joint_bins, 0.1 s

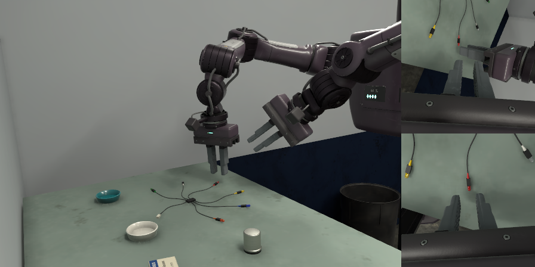R joints 109 33 -112 87 -84 18 112, 523 -196 39, -7 -4 -100, 49 -87 0, 22. L joints 121 30 -121 121 -19 -13 31, 479 -87 123, 43 -67 -60, 31 -52 80, 15. Torso joints 636. Camera 956 593 319, -43 -88 -20, -89 45 -6

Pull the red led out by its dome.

130 126 122 128 134 130 130 39 129 128 129 128 127 129 129 35 126
